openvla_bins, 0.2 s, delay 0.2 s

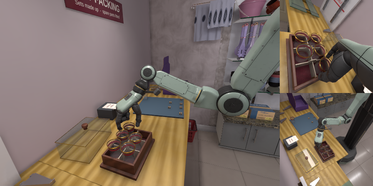R -51 156 621, 6 94 33, -93 18 -33, 42, tips 19 15 149, 19 98 150, 8 54 84, -13 48 76. Camera 441, -6 -94 -33

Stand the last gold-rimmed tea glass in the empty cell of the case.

128 119 126 128 129 128 94 128 128 128 128 128 128 128 128 128 128 128 128
